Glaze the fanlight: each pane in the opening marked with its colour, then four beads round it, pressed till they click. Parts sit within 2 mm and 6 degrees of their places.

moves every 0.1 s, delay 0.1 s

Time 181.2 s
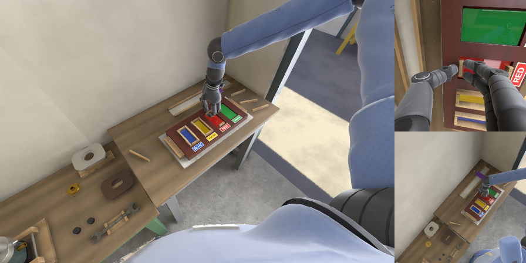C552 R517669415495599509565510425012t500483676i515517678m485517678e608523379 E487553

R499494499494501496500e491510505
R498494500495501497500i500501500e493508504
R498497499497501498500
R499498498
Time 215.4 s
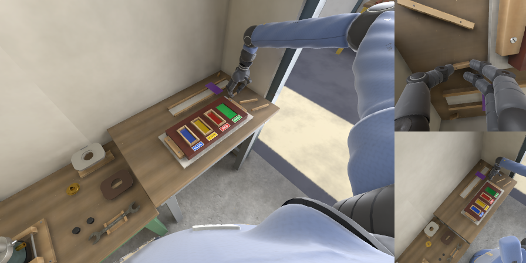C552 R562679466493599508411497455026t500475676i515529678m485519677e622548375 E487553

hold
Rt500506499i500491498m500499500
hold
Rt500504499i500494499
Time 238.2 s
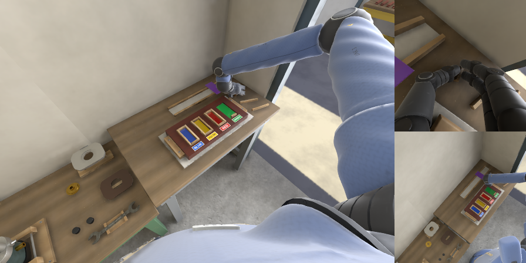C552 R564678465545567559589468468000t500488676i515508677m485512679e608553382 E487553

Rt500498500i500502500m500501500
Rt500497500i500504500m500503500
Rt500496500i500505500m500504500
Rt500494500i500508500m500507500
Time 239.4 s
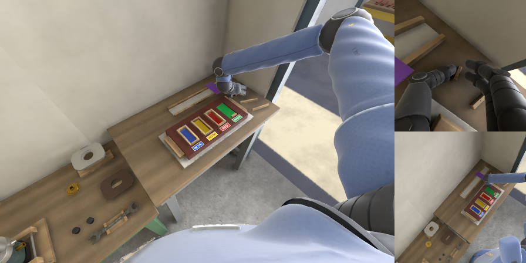C552 R564677465545567559589468468021t500477676i515520678m485521678e608553381 E487553

R499487499497502503500t500496501
R499484500491507510500t500501500
R500484501486511516500t500503499
R501486501484512520500t500504499
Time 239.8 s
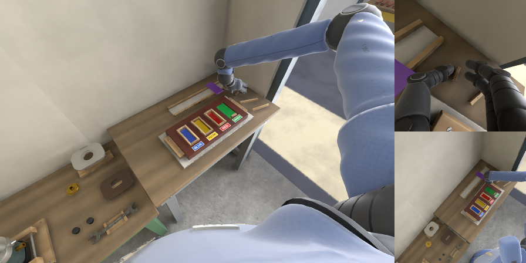C553 R564673465542576550590474465024t500474677i515520678m485521678e611551380 E487553

R502489501484512522500
R503489501485513523500
R503489500486513523500
R503490499488513524500
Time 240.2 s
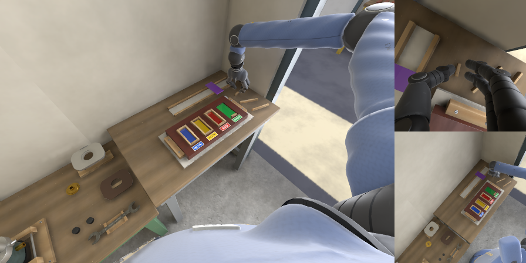C553 R565669464518596521586495450021t500478676i515520678m485521678e622550375 E487553

R504490498490512523500
R505491497492510520500
R504493497495507515500
R503495498
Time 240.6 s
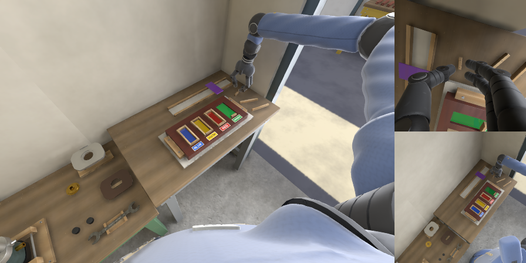C552 R566666464494599509578510438021t500478676i515520678m485521678e630552370 E487553

hold
hold
hold
R498505499499499500500
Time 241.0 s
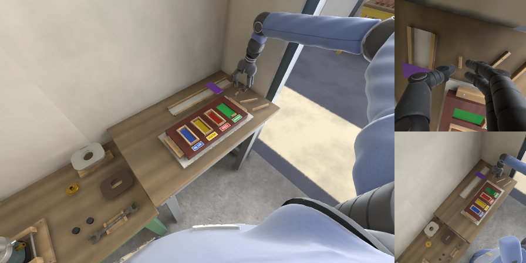C553 R566665464491599508576512437021t500478676i515520678m485521678e633553368 E487553

R496512500
R495518501500499500500e489509507
R495521500e491510505
R496518500
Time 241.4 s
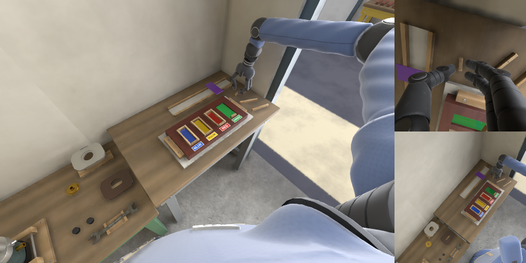C553 R565673464491599507577512438021t500478676i515520678m485521678e630556370 E487553

R498515499
R500509498
R500505498
R499501499
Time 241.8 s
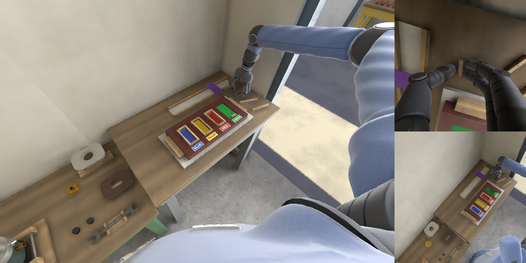C553 R564679464491599507577512438020t500478676i515520678m485520678e629558371 E487553

hold
hold
Rt500504500i500496500m500496500
hold
R499500499t500504500
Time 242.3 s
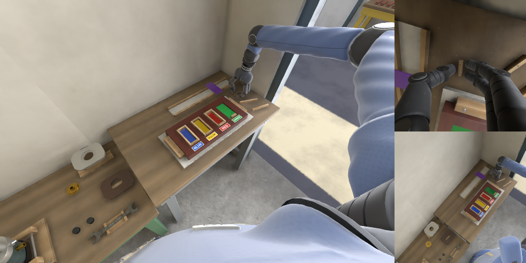C552 R564679465491599507577512438019t500478676i515520678m485520678e628559371 E487553

Rt500504501i500496501m500497501
Rt500504500m500497501
Rt500505500i500496501m500496501
Rt500506500i500495500m500495500
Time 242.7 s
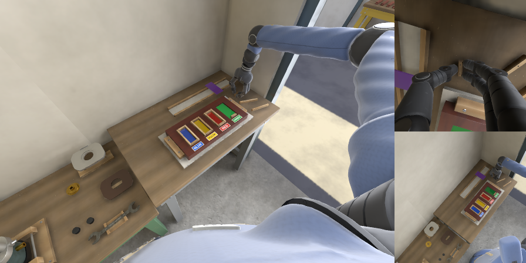C552 R564679464491599507577512438009t500484677i515515678m485515678e629559371 E487553

Rt500502499i500499499m500499499
Rt500505497i500496498m500497498
Rt500509495i500494497m500494497
R499497499t500510495i500493497m500493497
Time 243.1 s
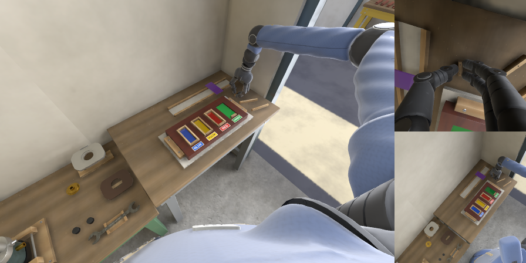C552 R564679465491599507577512438007t500485677i515514678m485514678e629559371 E487553

R499491499t500509496m500493498
R500480498
R501467497
R498463493
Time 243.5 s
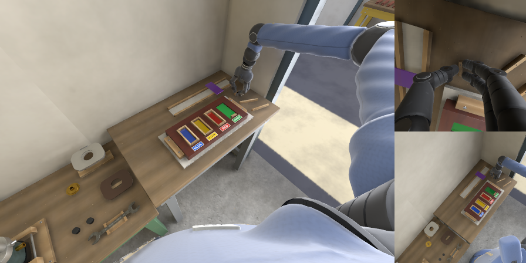C553 R564675464491599508577512438005t500486676i515513678m485514678e630557370 E487553

R490467487500502500500
R481475477499504500500
R470482467499506500500
R462488460499507500500
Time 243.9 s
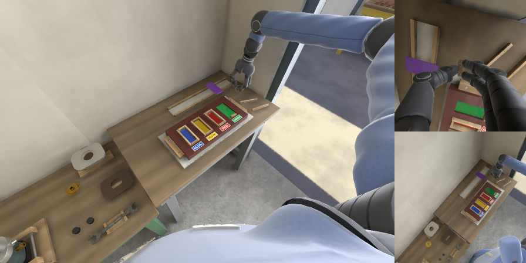C552 R560662459491599508575512435005t500486676i515513677m485514678e633552368 E487553

R458494456499508500500e498499501
R460498457499507500500
R462499460499506500500
R469502467499505500500
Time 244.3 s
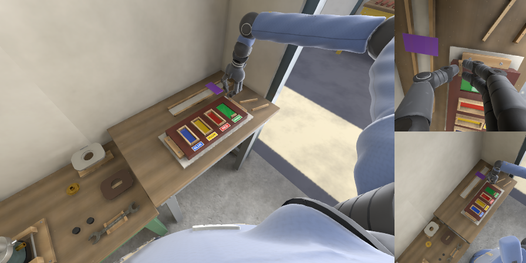C552 R544659441492599509568512427005t500486676i515513677m485514678e634551368 E487553

R476504475499503500500
R486506484
R493508492
R498507497
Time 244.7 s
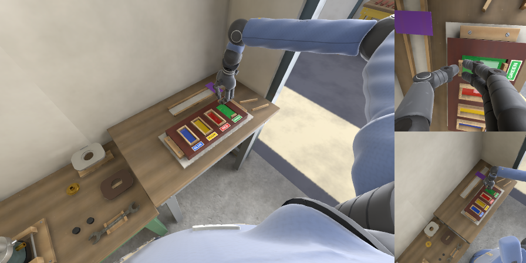C552 R534661431493599509564512424005t500486676i515513677m485514678e631553370 E487553

hold
hold
hold
hold
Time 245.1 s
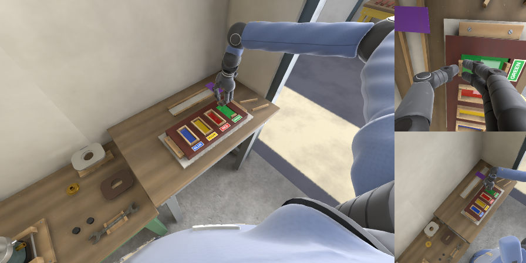C552 R534663430493599508564511424005t500486676i515513677m485514678e631554370 E487553

hold
R498498499
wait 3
R500500497501502500500
R501503496501503499500
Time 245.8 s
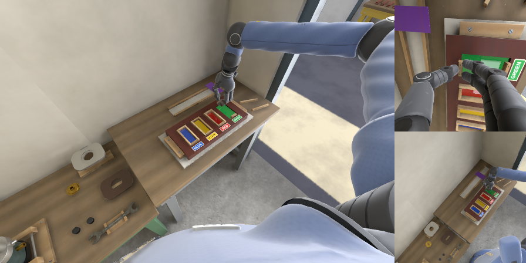C552 R533663430493599508564511424005t500486676i515513677m485514678e631554370 E487553

R501504497501502499500
R500504498
R500504498
R500504499
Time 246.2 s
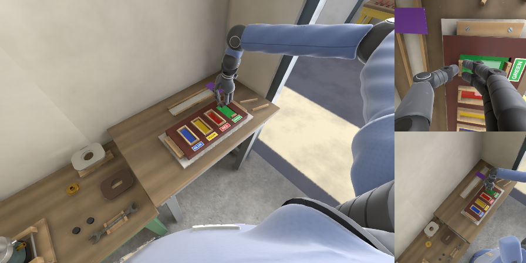C552 R534665429494599510562512422005t500486676i515513677m485514678e631555370 E487553

R499504499
R499503499
hold
hold
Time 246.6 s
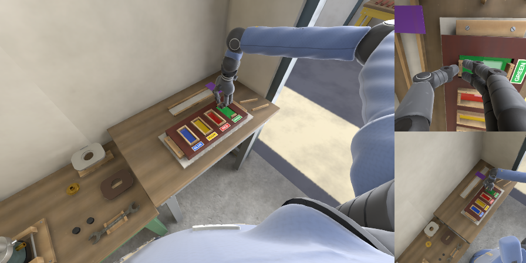C552 R534668429494599510562512422005t500486676i515513677m485514678e631556370 E487553

R499499498
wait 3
Rt500504499i500497499m500496499
Rt500499500i500499500m500499500
Rt500499500i500502500m500502500
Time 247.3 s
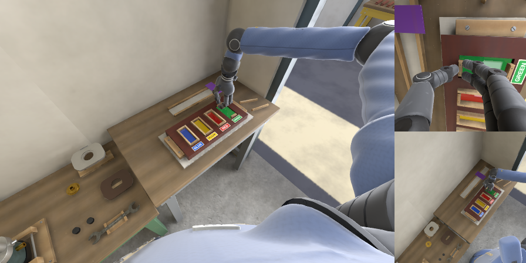C552 R534668429494599510562512422007t500485676i515514678m485514678e631557370 E487553

Rt500498500i500503500m500503500
hold
hold
Rt500499500
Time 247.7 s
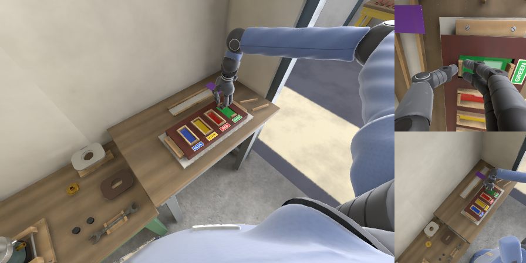C552 R534668429494599510562512422011t500483677i515516678m485517678e631557370 E487553

Rt500498500i500501500
R499497499499500499500e494496504
R499495499496500497500e485489510
R499494499494499496500e480487513
R499494500493499496500e480487512
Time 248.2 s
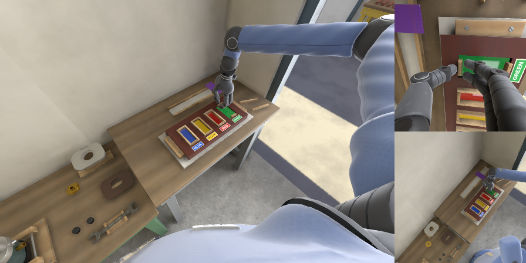C552 R534667429496600506562507422013t500481677i515517678m485517678e628554371 E487553

R499495500495499497500e484491510
hold
hold
hold
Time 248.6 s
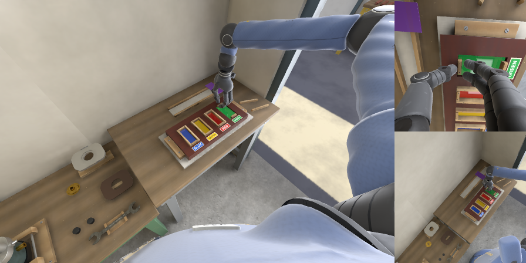C552 R534667429500600500564500423013t500481677i515517678m485517678e623550375 E487553

Rt500505500i500496500m500495500
hold
Rt500505500i500496500m500495500
Rt500505500i500496500m500495500
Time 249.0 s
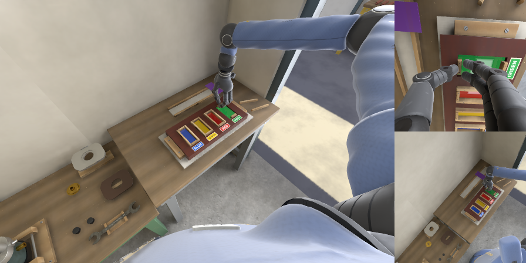C552 R534667429500600500564500423006t500485677i515514678m485513678e623550375 E487553

Rt500505500i500496500m500495500
Rt500505500i500496500m500495500
Rt500499500i500495500
R500500499t500505498i500497499m500496498
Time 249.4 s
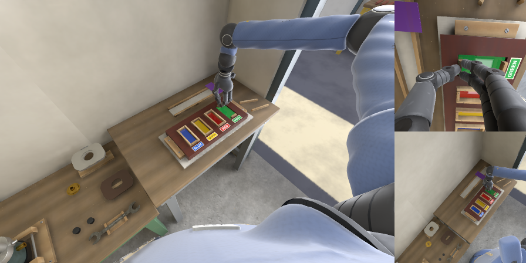C552 R534667429500600500564500423000t500489677i515509678m485508679e623550375 E487553

R499502499t500505497e497494502
R499505499t500507498i500498499
R499508499m500497499
R500511499i500497499m500496499e497501502
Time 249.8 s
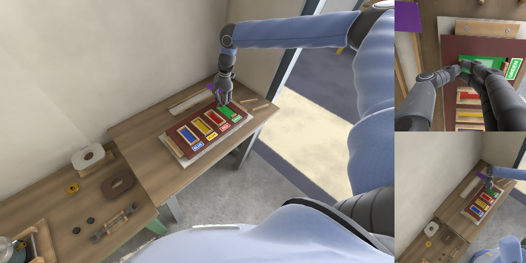C552 R534667430500600500564501423000t500491676i515509678m485508678e622548375 E487553

R500512498
hold
hold
R501506498t500503499i500498499m500496499e498495501
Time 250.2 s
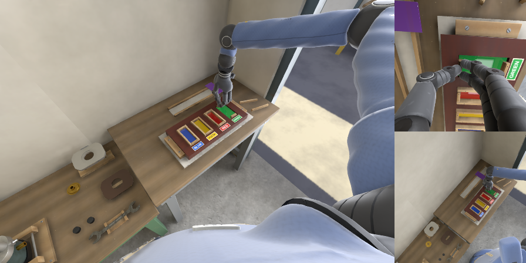C552 R534667431499600501564501423000t500491676i515509677m485509678e621546377 E487553

R503498498t500501500i500499500m500499500e499486500
R510490501t500499500i500501500m500501500e504485497
R521482505500502500500t500498500i500502500m500502500
R536481510502508501500t500494500i500505500m500505500
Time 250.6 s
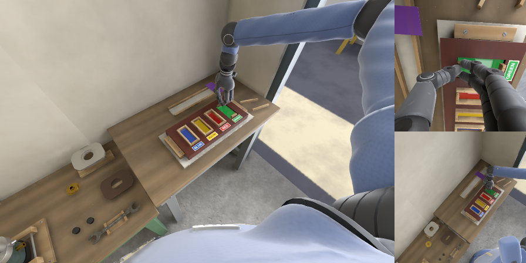C553 R537664431500600500563500423000t500491676i515509677m485509678e622541375 E487553

R549487514503514502500t500488500i500511500m500511500
R556494517504517503500
R557497519505518502500i500507501e534505477
R555500518505518501500e530504478
